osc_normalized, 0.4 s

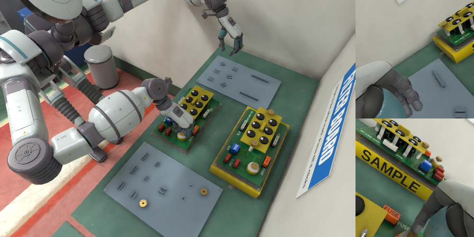R 764 -2 868, 4 0 -100, 100 -1 4, 11, tips 20 36 153, 24 78 155, 9 56 87. L 726 486 975, 1 -1 -100, -100 0 -1, 29, tips 22 -33 153, 34 -82 155, 9 -83 154. Base. Camera 1031 -477 1721, -31 50 -81, 84 54 2

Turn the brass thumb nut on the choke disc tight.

[0.000, 0.000, 0.000, 0.000, 0.000, 0.000, 0.75, -0.060, -0.019, -0.006, 0.056, 0.019, -0.001, 0.000, 0.000, 0.000, 0.000, 0.000, 0.000, 0.000, 0.000, 0.000, 0.51, 0.000, 0.000, 0.000, 0.000, 0.000, 0.000, 0.000, 0.000, 0.000, 0.000, 0.000, 0.000]
